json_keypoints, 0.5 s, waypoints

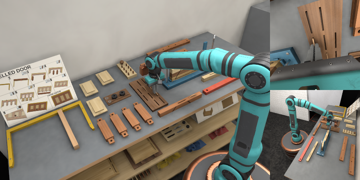R 587 218 37, 0 0 -100, -13 99 0, 3. Base. Camera -309 616 915, 72 -22 -66, -35 -93 -8
{"arm": {"points": [587.1, 218.6, 157.0, 588.4, 207.2, 37.0, 585.4, 229.7, 37.0]}, "base": [0.0, 0.0, 0.000]}

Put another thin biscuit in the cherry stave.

{"arm": {"points": [560.2, 199.6, 203.9, 564.3, 190.3, 83.9, 555.9, 208.4, 83.9]}, "base": [-0.4, 0.1, 0.000]}
